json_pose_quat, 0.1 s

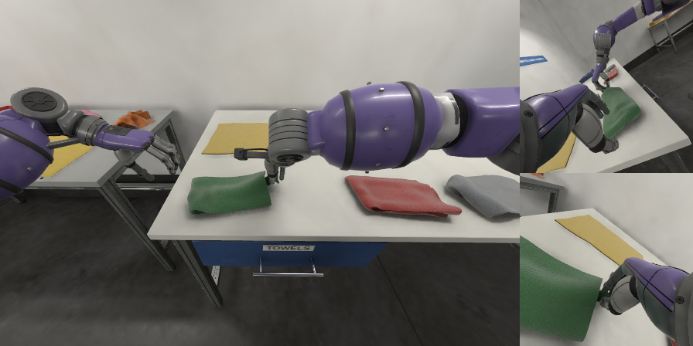R 568 -34 848, 4 0 -100, 100 -2 4, 2, tips 15 41 122, 21 58 125, 4 58 125, -12 53 122. L 540 249 895, 3 -32 -95, -11 94 -32, 50, tips 15 -14 124, 21 -79 125, 4 -79 125, -13 -80 122. Base. Head 0 40. Camera 208 0 1173, 76 0 -65, 0 -100 0
{"right": {"position": [0.568, -0.034, 0.848], "rotation": [0.014, 0.714, 0.700, 0.014], "gripper": 0.002, "thumb": [0.015, 0.041, 0.122], "index": [0.021, 0.058, 0.125], "middle": [0.004, 0.058, 0.125], "ring": [-0.012, 0.053, 0.122]}, "left": {"position": [0.540, 0.249, 0.895], "rotation": [0.006, -0.054, 0.985, -0.163], "gripper": 0.050, "thumb": [0.015, -0.014, 0.124], "index": [0.021, -0.079, 0.125], "middle": [0.004, -0.079, 0.125], "ring": [-0.013, -0.080, 0.122]}, "base": [0.000, 0.000, 0.000], "head": [0.001, 0.701]}

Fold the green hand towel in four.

{"right": {"position": [0.576, -0.039, 0.869], "rotation": [0.027, 0.697, 0.716, 0.030], "gripper": 0.000, "thumb": [0.017, 0.054, 0.118], "index": [0.020, 0.049, 0.122], "middle": [0.005, 0.053, 0.123]}, "left": {"position": [0.541, 0.254, 0.914], "rotation": [0.012, -0.080, 0.987, -0.139], "middle": [0.004, -0.080, 0.125]}}
